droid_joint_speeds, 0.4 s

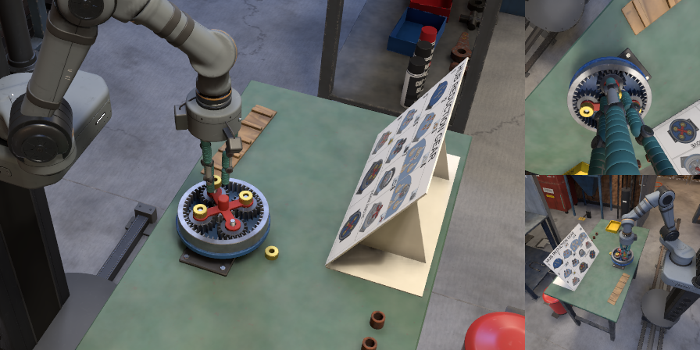R joints 42 -72 16 117 -15 55 -164, 442 45 107, 0 -1 -100, 1 100 -1, 26. Torso joints 752. Base. Camera 858 -919 1135, -22 68 -70, 94 34 3

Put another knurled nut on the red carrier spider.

[0.01, -0.01, 0.01, 0.02, 0.01, -0.04, 0.01, 0.84, 0.000, 0.000, 0.000, 0.000]
